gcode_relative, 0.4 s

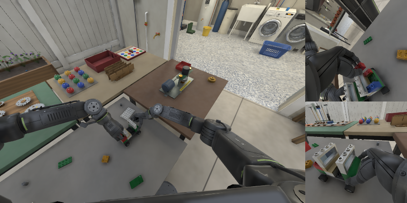R 477 86 812, -50 50 -71, 71 70 -1, 40, tips 13 3 105, 13 74 106, 5 38 53, -9 36 47, -18 35 43. L 375 153 896, 10 -11 -99, 73 69 0, 11, tips 13 -26 104, 20 -50 105, 6 -49 106, -9 -35 47, -18 -35 43. Base. Head -4 49. Camera 133 -5 1434, 65 -5 -75, -7 -100 0

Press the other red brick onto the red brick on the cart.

T1 G91 G1 X0.0 Y0.0 Z0.0 A0.0 B0.0 C0.0 S25.5
T2 G91 G1 X0.9 Y-0.9 Z0.0 A0.0 B0.0 C0.0 S0.0
